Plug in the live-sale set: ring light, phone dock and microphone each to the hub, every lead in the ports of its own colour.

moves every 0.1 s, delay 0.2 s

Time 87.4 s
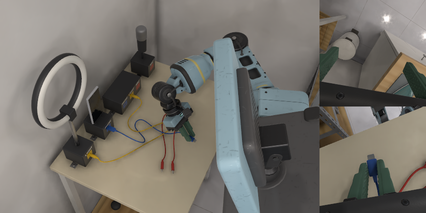C551 R528781444547581465440500420016e567723500 L503716287500600501482500402110e542680223

R480486512499532500500
R479493514499533500500
R479499514500533500500
R478501514500533501500
R477501514500533501500
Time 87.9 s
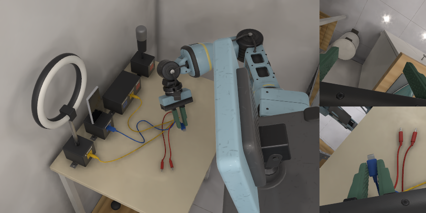C551 R519772450521581445406500465016e579721502 L503716287500600501482500402110e542680223

R477500515500533500500
R478501516500532500500
R478501516500532501500
R478501515500533501500
R478500516500533500500
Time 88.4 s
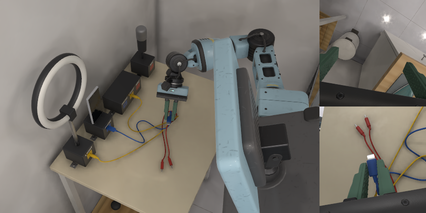C551 R506772458485581443403500526016e589720502 L503716287500600501482500402110e542680223

R478500516500533500500
R478500516500533501500
R478501517500533501500
R479501517500533500500
R479501517500532500500
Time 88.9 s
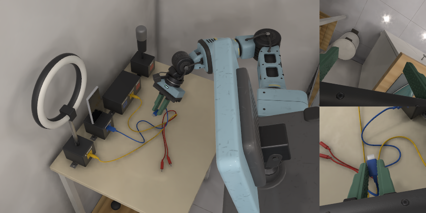C551 R494773467454581463437499578016e595720501 L503716287500600501482500402110e542680223

R479501517500533500500
R479503517499533500500
R479506517500533500500e477502502
R478511518500533500500e469501501
R477516517500532501500e464501499
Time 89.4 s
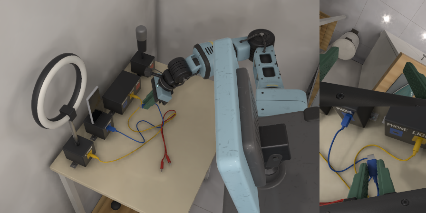C551 R482774478441581500499500600016e587721502 L503716287500600500482500402110e542680223

R480522514500527500500
R484525510500521500500
R490521507500514500500
R494513505500508500500
R497506502
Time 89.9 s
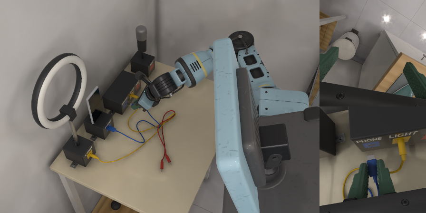C551 R473784484446581524541500591016e573722501 L503716287500600500482500402110e542680223

hold
hold
hold
R496499502500501500500
R493499503500502500500
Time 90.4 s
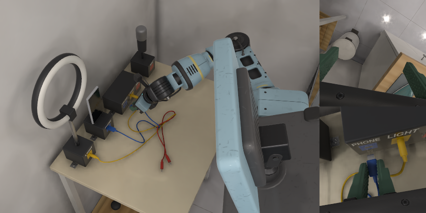C551 R472787485447581526545500589016e569724500 L503716287500600500482500402110e542680223

R493500503
R495500502501501500500
R495500502
R495500503500500500500
R494500503
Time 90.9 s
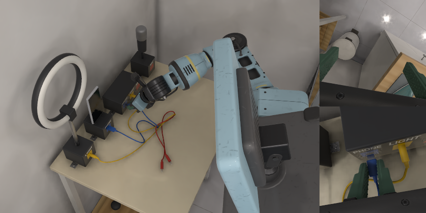C551 R469786486448580528547499588016e567724500 L503716287500600500482500402110e542680223

R493499503
R491499505
R489499506
hold
hold
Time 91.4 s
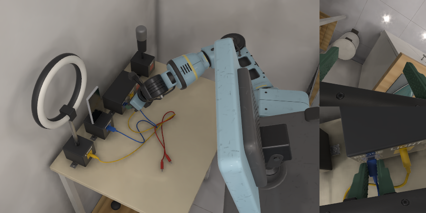C551 R467787487449581527546500589016e565724499 L503716287500600501482500402110e542680223

R496499503
R499499501
R501499500
R502499500
R502499499
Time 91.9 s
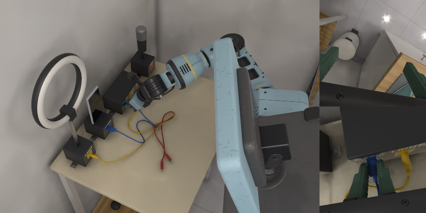C551 R466787488448581528546500589016e564724499 L503716287500600500482500402110e542680223

hold
hold
R502499499500500500515
hold
hold
hold
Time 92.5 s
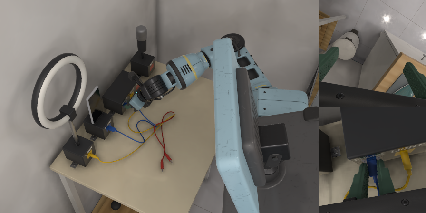C551 R466787488447580528546500589020e565724499 L503716287500600500482500402110e542680223

R505495497500498499500
R514485490500495500500
R520481483500487500500
R521488476500476500503
R517495474499470500500
